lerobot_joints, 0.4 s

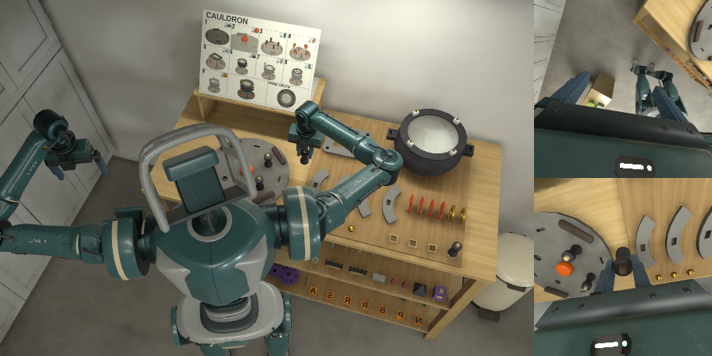R joints 69 56 -77 98 79 -88 63, 465 -293 154, -1 1 -100, -38 -92 -1, 29. L joints 137 84 -103 122 -67 115 -137, 299 363 403, 0 0 -100, 0 -100 0, 110. Torso joints 466. Base. Camera -483 -111 1469, 55 -3 -84, -10 -99 -4
{"right_j1.pos": 69.2, "right_j2.pos": 56.3, "right_j3.pos": -76.7, "right_j4.pos": 98.2, "right_j5.pos": 78.9, "right_j6.pos": -87.5, "right_j7.pos": 63.2, "right_grip.pos": 26, "left_j1.pos": 137.0, "left_j2.pos": 83.6, "left_j3.pos": -103.5, "left_j4.pos": 122.3, "left_j5.pos": -66.5, "left_j6.pos": 114.8, "left_j7.pos": -136.6, "left_grip.pos": 100, "t1.pos": 466.4, "forward.pos": 0.0, "left.pos": 0.0, "turn_left.pos": 0.0}

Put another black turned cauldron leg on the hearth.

{"right_j1.pos": 73.4, "right_j2.pos": 38.9, "right_j3.pos": -79.1, "right_j4.pos": 86.9, "right_j5.pos": 77.7, "right_j6.pos": -89.4, "right_j7.pos": 69.2, "right_grip.pos": 0, "left_j1.pos": 137.1, "left_j2.pos": 83.5, "left_j3.pos": -103.4, "left_j4.pos": 122.1, "left_j5.pos": -66.4, "left_j6.pos": 114.9, "left_j7.pos": -136.6, "left_grip.pos": 100, "t1.pos": 465.2, "forward.pos": 0.0, "left.pos": 0.0, "turn_left.pos": 0.0}
